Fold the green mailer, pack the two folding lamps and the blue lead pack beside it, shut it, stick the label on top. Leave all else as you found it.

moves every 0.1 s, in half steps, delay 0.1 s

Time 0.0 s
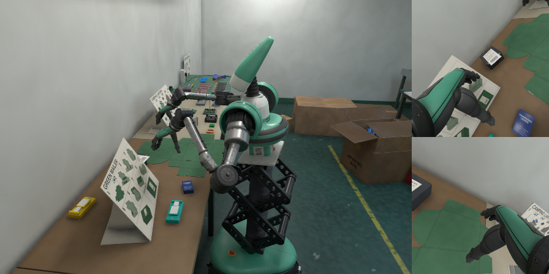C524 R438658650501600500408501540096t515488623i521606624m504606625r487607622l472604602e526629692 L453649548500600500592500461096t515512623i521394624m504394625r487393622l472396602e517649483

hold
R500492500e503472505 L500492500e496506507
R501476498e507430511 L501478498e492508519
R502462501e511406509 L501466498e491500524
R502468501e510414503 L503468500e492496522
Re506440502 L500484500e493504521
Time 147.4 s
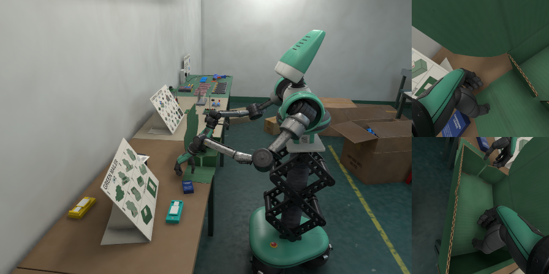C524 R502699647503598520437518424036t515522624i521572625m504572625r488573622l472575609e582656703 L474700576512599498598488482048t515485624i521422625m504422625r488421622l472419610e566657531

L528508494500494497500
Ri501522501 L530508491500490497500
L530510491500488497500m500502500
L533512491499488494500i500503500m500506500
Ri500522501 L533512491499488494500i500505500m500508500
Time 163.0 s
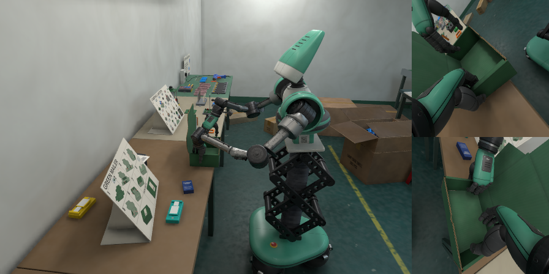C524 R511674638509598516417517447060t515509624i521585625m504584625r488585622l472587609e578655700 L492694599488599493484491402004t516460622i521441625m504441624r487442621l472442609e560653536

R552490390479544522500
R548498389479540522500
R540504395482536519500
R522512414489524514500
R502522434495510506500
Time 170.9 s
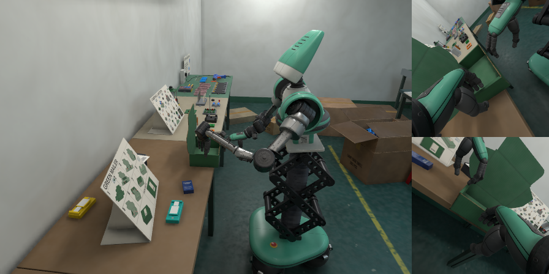C524 R537691620474596504405473513060t515509624i521585625m504585625r488585622l472587609e597671696 L499675592494600501488501401036t515479624i521427626m503428625r488427622l472425609e564651527

R497536510 L485462487469502506500
R484522507 L489476491479502503500
R472510506
R463500503 L500500497
R458498504
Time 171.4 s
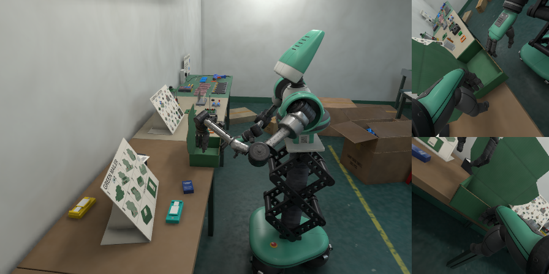C524 R532696622474596504405473513060t515509624i521585625m504584625r488585622l472587609e596670698 L497670590492599487487486402036t515479624i520428626m503427625r488427622l472425609e559646528

R454498506 L500500500
R452498507
R452500507e478488498
R459496505
R479480503
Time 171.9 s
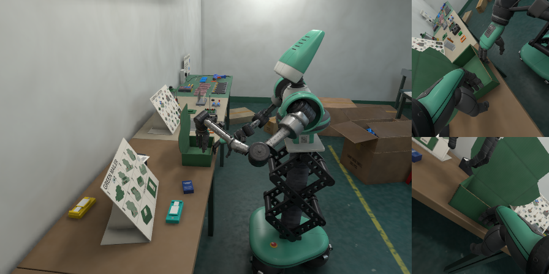C524 R521696624474596504405473513060t515509624i521585625m504584625r488585622l472587609e592667697 L497670590492599487487486402036t515479624i520428626m503427625r488427622l472425609e559646528

R503464500
R515454497
R518454497
R511472499
R506490499
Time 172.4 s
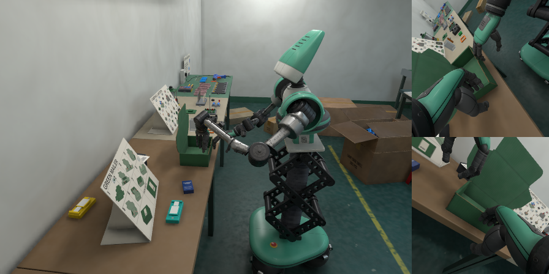C524 R523686624473596503405473513060t515509624i521585625m504584625r488585622l472587609e590667696 L497670590492599487487486402036t515479624i520428626m503427625r488427622l472425609e559646528

hold
R500500500
hold
hold
L503498500
L504496501
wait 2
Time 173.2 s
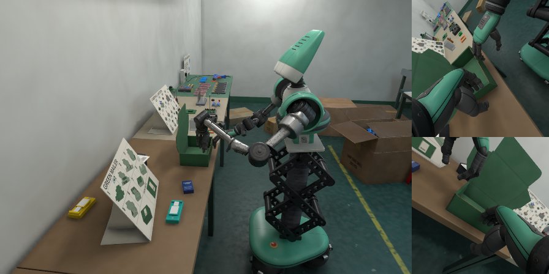C524 R523686624474596504405473513060t515509624i521585625m504584625r488585622l472587609e590667696 L498670590492599487487486402036t515479624i520428626m503427625r488427622l472425609e559646528

hold
Lt500501500i501498500
Lt499508502i501490502m500495501r500498501l500499500
Lt499520502i500480502m500484502r500489502l500494500
Lt500528499i500472498m501475501r500483501l500487499
Lt501524497i500480497m501474499r500473499l500477496
Li500487497m500482498r500480499l500479494
